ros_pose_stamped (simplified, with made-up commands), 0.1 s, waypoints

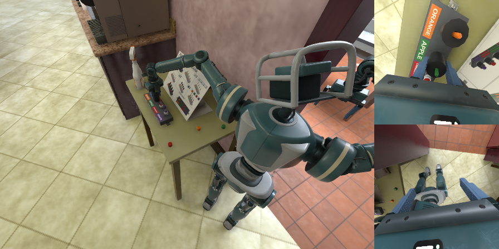R 279 -139 360, -1 0 -100, 0 -100 0, 110. L 7 740 87, 0 0 -100, 99 -15 0, 42. Base. Camera -536 -18 907, 47 41 -78, 66 -75 1
right_pose: {position: {x: 0.2795, y: -0.1387, z: 0.3599}, orientation: {x: -1.000, y: 0.000, z: 0.006, w: 0.001}}
right_gripper: {position: 0.1100}
left_pose: {position: {x: 0.0071, y: 0.7404, z: 0.0867}, orientation: {x: -0.758, y: -0.652, z: 0.000, w: 0.001}}
left_gripper: {position: 0.0418}
base: {forward: 0.0000, left: 0.0000, turn_left: 0.000}

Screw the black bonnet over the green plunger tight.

right_pose: {position: {x: 0.2791, y: -0.1391, z: 0.3597}, orientation: {x: -1.000, y: 0.000, z: 0.000, w: 0.001}}
left_pose: {position: {x: 0.0055, y: 0.7392, z: 0.0866}, orientation: {x: -0.933, y: -0.361, z: 0.000, w: 0.001}}
left_gripper: {position: 0.0387}
base: {forward: 0.0005, left: -0.0001, turn_left: 0.001}
